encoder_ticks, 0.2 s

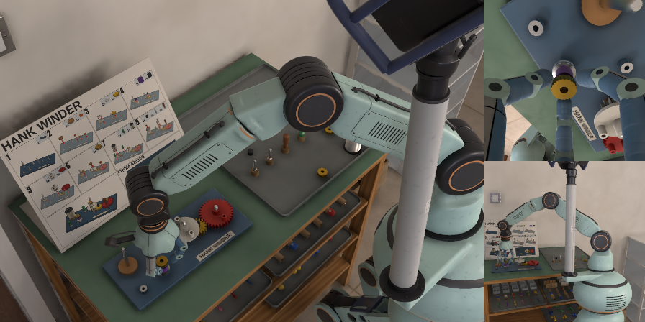R joints -60 47 75 -10 54 120, 288 527 70, 0 -1 -100, 58 -82 0, 29, tips 0 -23 147, 20 11 146, -20 11 146. Torso joints 252. Base. Camera -310 821 1162, 49 -43 -76, -66 -75 0
1370,2585,2901,1937,2662,3412,29,0,-23,147,20,11,146,-20,11,146,252,0,0,2048

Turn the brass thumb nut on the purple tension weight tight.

1370,2587,2894,1936,2671,3072,32,0,-24,147,21,12,146,-20,12,146,252,0,0,2048
